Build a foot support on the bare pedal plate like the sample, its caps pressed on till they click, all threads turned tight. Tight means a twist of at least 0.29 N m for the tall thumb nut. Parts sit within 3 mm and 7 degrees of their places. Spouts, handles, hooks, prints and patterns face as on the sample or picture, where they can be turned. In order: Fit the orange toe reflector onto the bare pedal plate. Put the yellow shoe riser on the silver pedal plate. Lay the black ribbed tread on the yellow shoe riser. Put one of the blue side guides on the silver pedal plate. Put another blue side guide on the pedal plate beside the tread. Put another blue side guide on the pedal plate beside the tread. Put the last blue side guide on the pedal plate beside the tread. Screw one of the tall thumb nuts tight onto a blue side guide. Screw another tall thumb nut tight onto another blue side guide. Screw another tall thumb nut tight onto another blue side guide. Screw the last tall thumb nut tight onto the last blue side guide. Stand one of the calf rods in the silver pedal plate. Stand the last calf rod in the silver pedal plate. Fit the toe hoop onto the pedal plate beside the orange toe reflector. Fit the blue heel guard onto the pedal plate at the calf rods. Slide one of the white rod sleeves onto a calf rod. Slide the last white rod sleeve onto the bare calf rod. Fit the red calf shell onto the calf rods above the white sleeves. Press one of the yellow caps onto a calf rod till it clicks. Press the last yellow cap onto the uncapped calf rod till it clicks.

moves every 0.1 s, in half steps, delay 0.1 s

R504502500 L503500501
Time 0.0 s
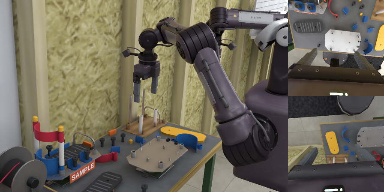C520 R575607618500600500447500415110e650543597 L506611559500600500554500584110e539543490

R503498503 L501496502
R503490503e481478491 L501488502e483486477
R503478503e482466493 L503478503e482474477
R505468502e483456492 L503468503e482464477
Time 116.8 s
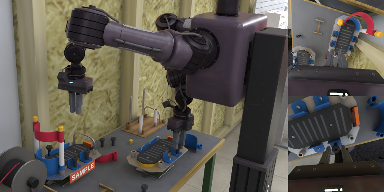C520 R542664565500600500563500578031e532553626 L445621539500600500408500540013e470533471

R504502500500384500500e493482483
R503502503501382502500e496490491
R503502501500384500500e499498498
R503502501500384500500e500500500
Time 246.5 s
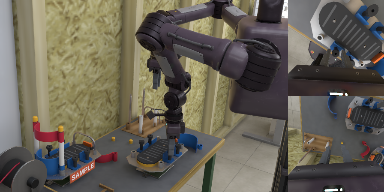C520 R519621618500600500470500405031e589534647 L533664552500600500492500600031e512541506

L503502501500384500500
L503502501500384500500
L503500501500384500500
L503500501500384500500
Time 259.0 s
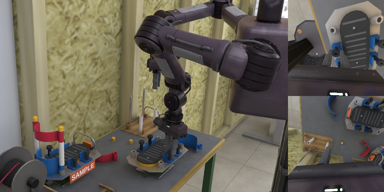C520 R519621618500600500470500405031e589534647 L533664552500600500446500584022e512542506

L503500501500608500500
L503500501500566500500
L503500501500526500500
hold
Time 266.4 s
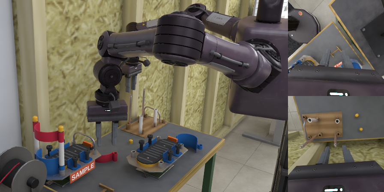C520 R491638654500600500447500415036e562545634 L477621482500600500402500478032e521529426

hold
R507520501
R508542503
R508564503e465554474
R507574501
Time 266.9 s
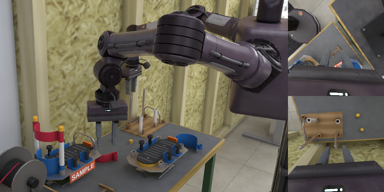C520 R491643654500600500447500415036e562547634 L477621482500600501402500478032e521529426

R508566499
R506542498
R506520499 L505500502
hold
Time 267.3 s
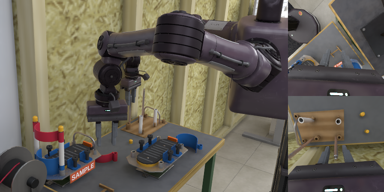C520 R491656654500600500447500415036e559556633 L477621482500600500402500478032e521528426

hold
R507500501500500500464
hold
hold
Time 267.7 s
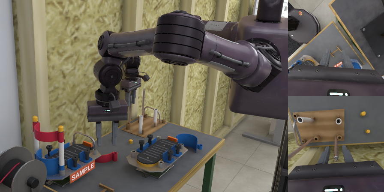C520 R491656654500600500447500415036e559557632 L477621482500600500402500478032e521528426

hold
hold
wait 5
R506500498
hold
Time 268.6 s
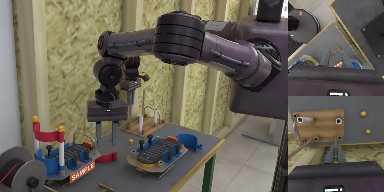C520 R491656654500600500447500415009e559557632 L477621482500600500402500478032e521528426

hold
hold
R506486499
R506472499
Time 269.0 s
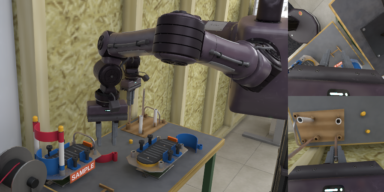C520 R491656654500600500447500415009e559557632 L477621482500600500402500478032e521528426

R506462499
R507458495
R508464477500492500500
R508476453500484500500
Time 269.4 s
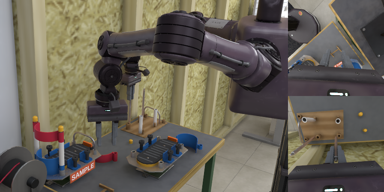C520 R491648654500600500447500415009e561552634 L477621482500600500402500478032e521528426

R510482426500474500500
R510482402499466498500e485474485
R511480389499460498500e478476479
R510480382500458500500e471480473
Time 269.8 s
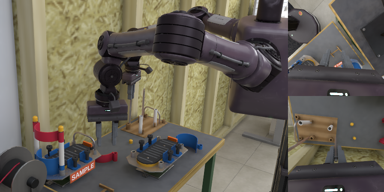C520 R492643635500600500467500406009e564545636 L477621482500600500402500478032e521529426

R510482381498458501500e464480467
R510482381498456501500
R510482381499456498500
R510482382499458498500
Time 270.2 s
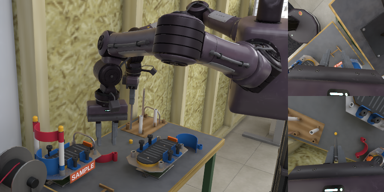C520 R493639611500600500496500400009e563541634 L477621482500600501402500478032e521529426

R510482381500458500500e440486436
R510482382500458500500e440484430
R510482382498458501500e439488424
R509482385498458501500e441488419
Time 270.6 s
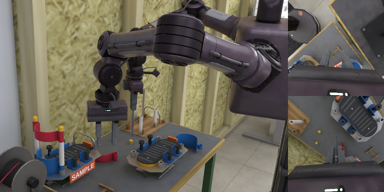C520 R495635585500600501528501404009e555537626 L477621482500600500402500478032e521529426

R509488394500462500500
R510494411500468500500
R507504440497478499500
R506510469497488499500
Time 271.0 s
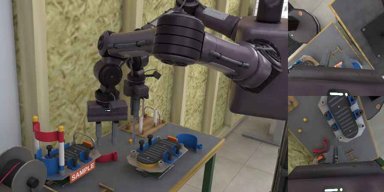C520 R497632561500600501555501416009e547535614 L477621482500600500402500478032e521529426

R504510489
hold
R503500503501500502500
hold
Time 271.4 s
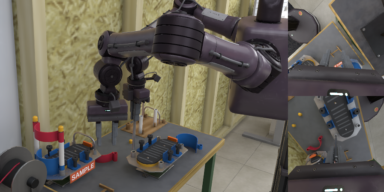C520 R497633556500600500559499419009e546536611 L477621482500600500402500478032e521529427

hold
R506510504
R507518506
R505518507
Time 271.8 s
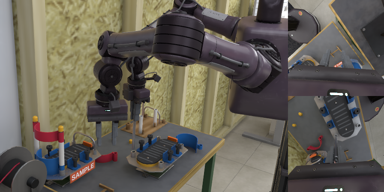C520 R497634556500600500559500419009e545536611 L477621482500600500402500478032e521529427

R504514505
R505514502
R505512502
R503508503500500500500
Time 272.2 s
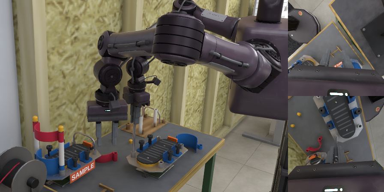C520 R497637556500600500559500419009e545538611 L477621482500600500402500478032e521529427

hold
hold
hold
R505510502
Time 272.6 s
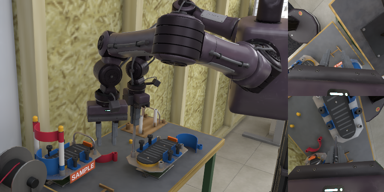C520 R497638557500600500559500419009e545539611 L477621482500600500402500478032e521529427

R505518502
R503520503
R503518503500500500510
hold
